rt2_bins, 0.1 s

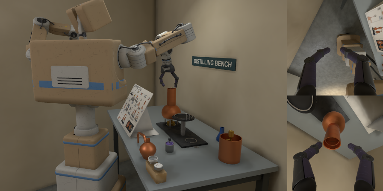R 429 -381 294, 26 -8 -96, 29 96 0, 71, tips 0 -44 146, 0 43 147. L 406 278 352, 0 0 -100, 0 -100 0, 26, tips 0 22 146, 0 -21 147. Base. Camera -1004 -580 525, 95 25 -21, 25 -97 -1

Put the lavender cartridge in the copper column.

0 128 128 128 128 128 128 111 128 128 128 128 128 128 128 128 128 128 128 128 202 128 128 128 128 128 128 128 128 128
